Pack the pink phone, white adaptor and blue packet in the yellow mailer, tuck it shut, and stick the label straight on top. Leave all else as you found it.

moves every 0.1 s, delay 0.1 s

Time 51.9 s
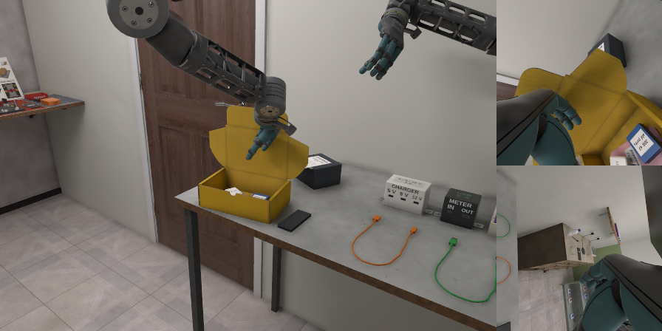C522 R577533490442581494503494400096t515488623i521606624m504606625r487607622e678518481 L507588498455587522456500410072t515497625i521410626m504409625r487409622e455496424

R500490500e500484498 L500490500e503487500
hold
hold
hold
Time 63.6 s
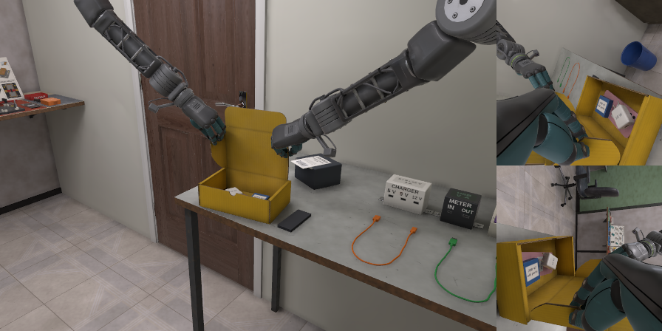C522 R527590497513568573401503515000t515538624i521550625m505552625r488552622e591499406 L475590523534585540427497568000t515460624i522447625m504447625r488448621e384479534

R488502502503523502500 L509501492500477497500
R487502503503525502500 L510501492500474496500e520503400
R490501504502520502500 L509501495501479496500e522501424
R493501502501513501500 L505501496501487498500e514500461
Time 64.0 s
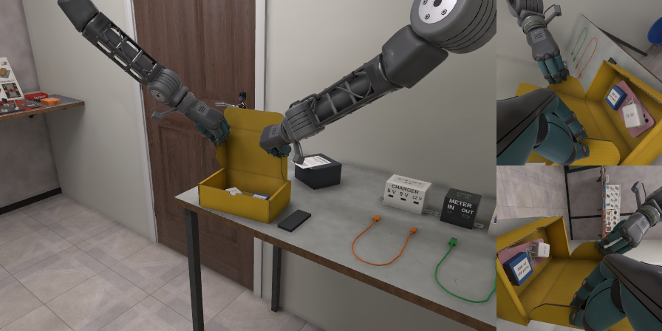C522 R523591497534565567411500546000t515538624i521550625m505552625r488552622e581501405 L477590521523584549409501541000t515460624i522447625m504447625r488447622e387481500

R497501504501508501500t503518493r501495498 L504500500501493499500e507501486
R497501502501507501500 L504501498500494498500e504502493
R497501501501507501500 L504501498501494498500e504503495
R497501502501507501500 L503501498501494499500e503502495
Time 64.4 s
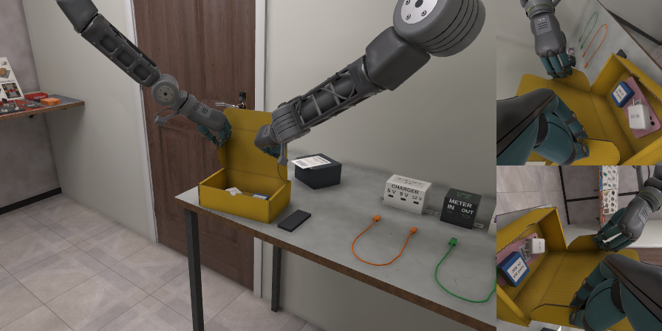C522 R522591497542565564417498556000t515538624i521550625m505552625r488552622e575502405 L478591520519583552405503530000t515460624i522447625m504447625r488447622e391481489

R497501502501506501500 L503501498500494499500e503502495
R497501501501506501500 L503501498500494499500e503502495
R496505497503506500500 L500505494503494497500
R494510491506504500500 L496510488508496494500e503508503
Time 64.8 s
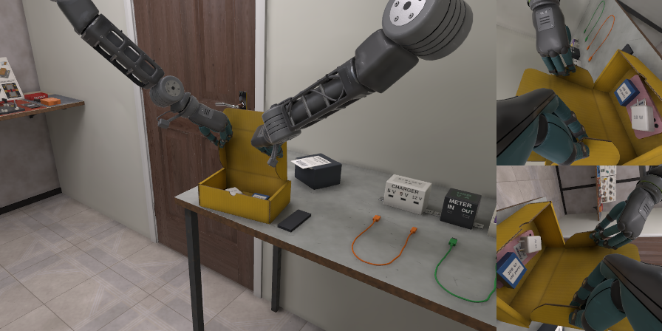C522 R520591498547564561423496564000t515538624i521550625m505552625r488552622e571503406 L479591519516582554403504522000t515460624i522447625m504447625r488447622e393481487

R493514486508502501500 L493515484510498492500
R494515486508500501500t504518494i499493498r500496498 L493517485510500492500
R495517486507498501500 L493518486510501493500
R497518487506497501500 L493519488510502493500t503482494
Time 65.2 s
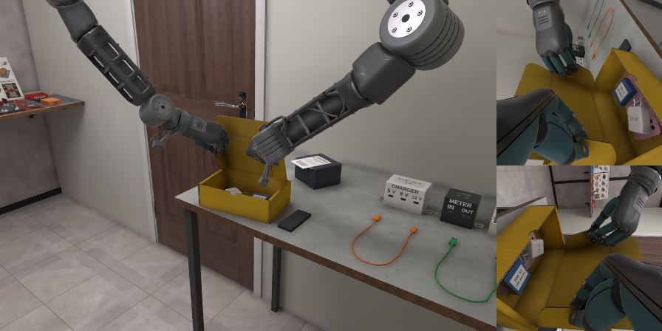C522 R517595493548558565424490565000t515538624i521551625m505551625r488552622e571508411 L477595514521573565403510520000t515460624i522447625m504447625r488447621e394485488

R498519488505497500500 L494520489510503493500
R499520490505496499500 L494521491510504494500
R500521491505495499500t505519492 L495522493510504495500
R500521492504495498500 L496522494510504496500
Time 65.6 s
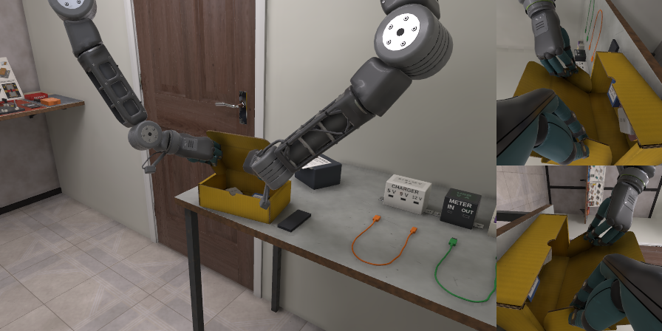C522 R515603487545551574420485559000t515537625i521550626m505551625r487552621e571512416 L473603508531558575405515527000t515460625i522447625m504447625r488447621e399494490

R500521493503495498500 L496523495510504496500
R501521493503495497500 L496523496510505497500
R501516495502496498500 L498517498507504498500
hold
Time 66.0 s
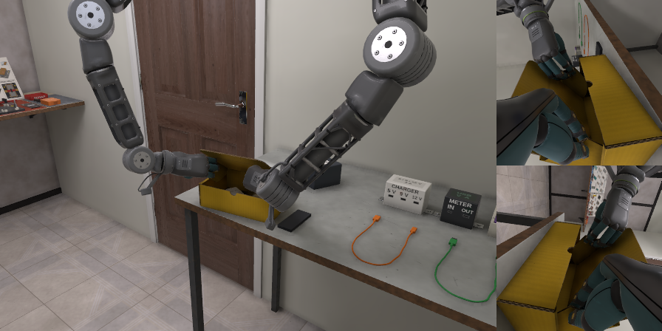C522 R515610485541546579416485553000t516538624i521551626m505551625r487552621e569517424 L472610506537546581407515534000t515460625i522447625m504447625r488447621e409504490

Lt504482493r500504498
hold
Rt503517494i500494497m500497498r501496498 Lt504483494
R502500499499500500500t501508498i500497499m500498499r500498499 L500500501t502493498i499504499m500501500r500501500
R503499499498499499500t500499500i500501500m500501500r500501500 L499498502499501502500t500501500i500499500m500499500r500499500
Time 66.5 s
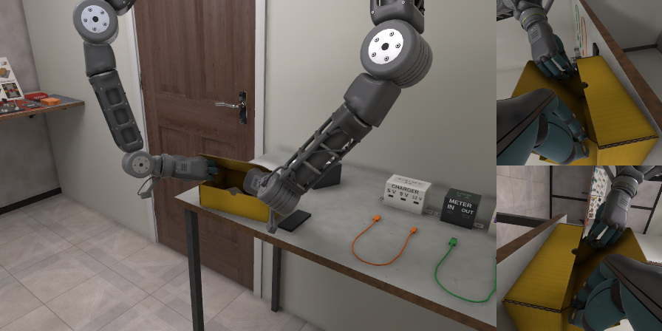C522 R515612485541545580415486551000t516538624i521551626m505552625r487552621e568518425 L472612506538544582408514536000t515460625i522447625m504447625r487447621e411506491

R503498499498499498500t500498499i500503500m500502500r500502500 L498497503499502504500t500503500i500497500m500497500r500497500
R503497500498498498500t501496499i500505500m500504500r500504500 L498497503500503504500t500504500i501494500m500495500r500496500
R502497500498498498500t501489499i499516500m500512500r500509500e504494491 L498497502500503503500t500512499i500487500m500488500r501492500
R503496499498498498500t501485500m500512500r500514500 L499497501499502503500t501516499i500486500m500487501r501489500
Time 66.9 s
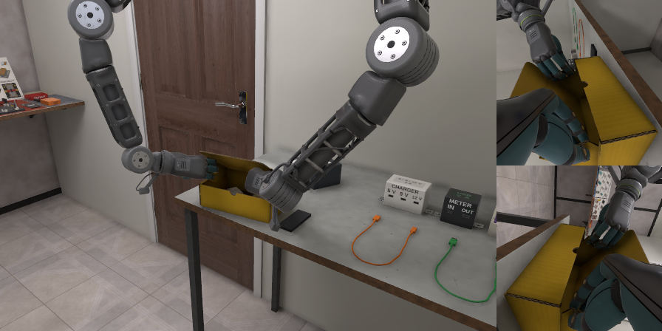C522 R516611484540546579414489550005t515534624i521553625m505554625r487555621e571517423 L471611507538546580408510538006t514465625i522444626m504444625r487444621e408504491

R499492493498499498500t500492500i500512500m500512500r500512500 L496491495499501504500t501512499r500490500
R495486487498499499500t499499500 L493484489498501503500t500503500r499493500
R490482482498499499500 L491480483497501503500t500498500
R490480482498499499500 L491480482497501503500i499500500
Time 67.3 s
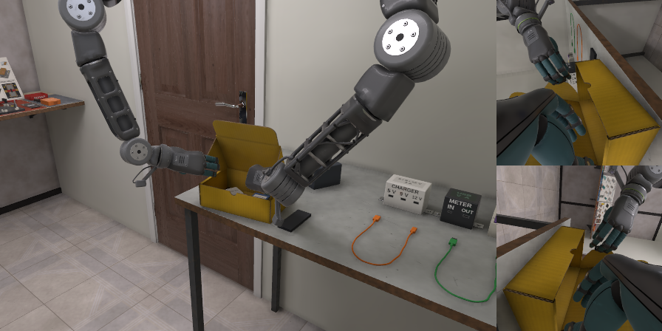C522 R516608482540547579413493548031t516523624i521569626m505568625r487569622e572514418 L469608505538549579408506540032t515478624i522431626m504431626r488432621e403499490

R491481482498499499500 L491480483498501503500
R491481482 L491480483498501502500
R493486487499500500500 L494485488
L497493495499500501500
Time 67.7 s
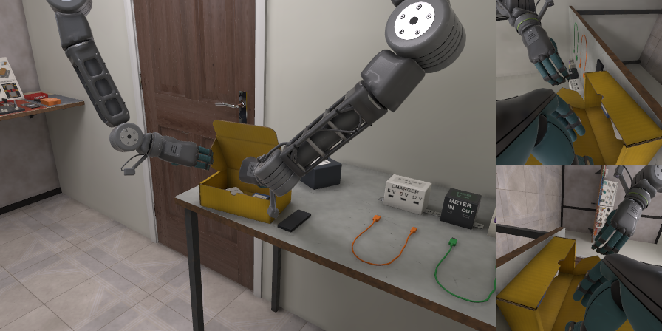C522 R512600474539549578412496547030t515524624i521569626m505569625r487570622e574508411 L466599498537553576409504541030t515476624i521431626m504431626r487431621e397489488

L500499500
hold
hold
hold
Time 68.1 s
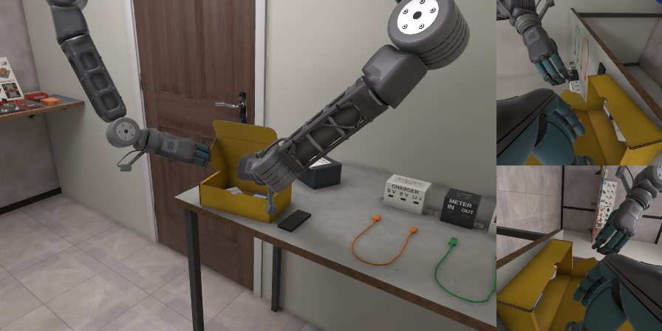C522 R511598472540549578412496548030t515524624i521569626m505569625r487570622e574507410 L465597496536554576409504541030t515476624i521431626m504431626r487431621e396487488

R519507499497499501500 L497497500499503501500t500508500i500492500m500492500r500491500
R539514498494499502500 L494494499498506503500t500520500i500480500m500484500r501482501e488491514
R552517498493499503500 L494492499497508504500t500530500i500471500m500470500r501472501e484489522
R551516499492499504500 L493492499496508505500t501525499i500475499m500473500r500475501e484489526
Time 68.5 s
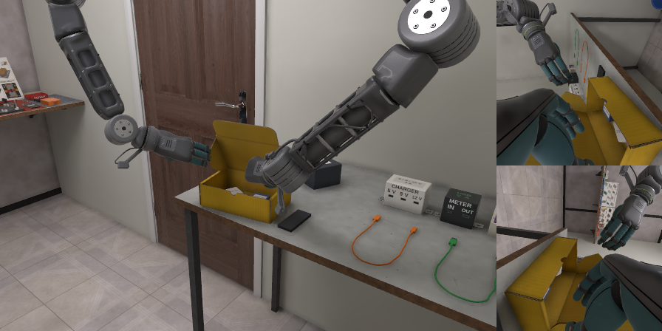C522 R516600472539552576412496547030t515524624i521569626m505569625r487570622e580506410 L464597496538556574410503543039t515480625i521426626m504426626r487425621e393485490

R553514501491498504500 L493491500496509505500t500517498m500481499r500482499e484488530
R555513502491498504500 L493490501496510505500i500493498r500491499e485488533
R557510504490498505500 L494489503495511506500r500496499e486488536
R557507507489498505500 L494488504494512506500e487486539
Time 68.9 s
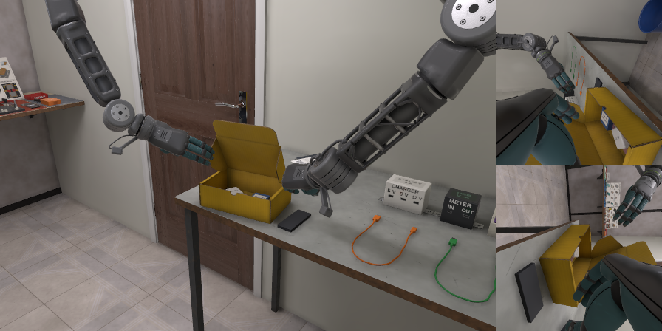C522 R538607472534563570411497545030t515524624i521569626m505569625r487570622e597502412 L461593495542562566416500554096t515510624i521397625m504395626r488396622e386480502

R557503511487498506500 L496486506494513507500e489485543
R555499514485498507500 L497485508493515508500e492485548
R552492521483497508500 L499483510492518510500e495483555
R546487526482497508500 L502482513492519510500e500484556
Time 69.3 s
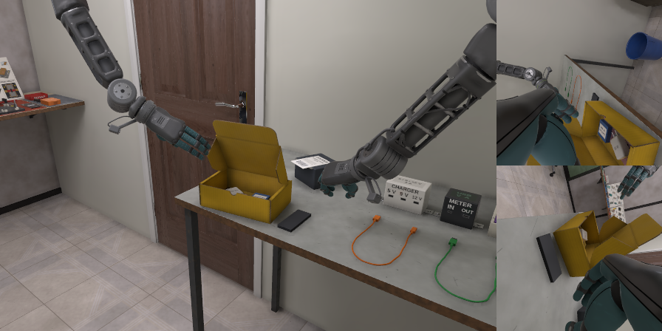C522 R564610475525578557410498543030t515524624i521569626m505569625r487570622e616494418 L459587497547573550429497571096t515512623i521394624m504394625r488393622e382474520

R531487525485498507500 L503484512493516508500
R515489519489498505500 L504488509494512506500
R506491516491498504500 L504491506495509506500
R507491517491499504500 L505492507496509505500
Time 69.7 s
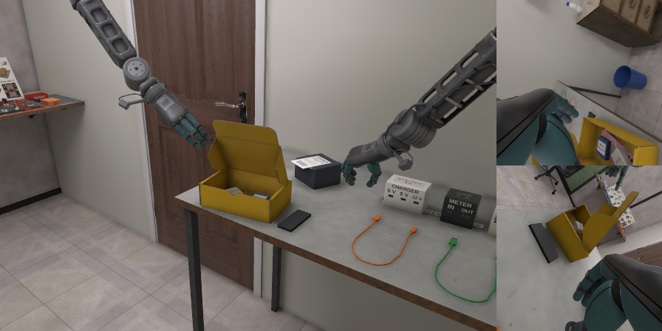C522 R577606484515591539408498540030t515524624i521569626m505569625r487570622e630486427 L460581501547583530448498585096t515512623i521394624m504394625r488393622e382468539

R505492515493499503500 L504493506497508504500
R501494511495499502500 L503495506498506503500
R498495508495499502500 L503496502497504502500
R499495509496499502500 L503496504498504502500
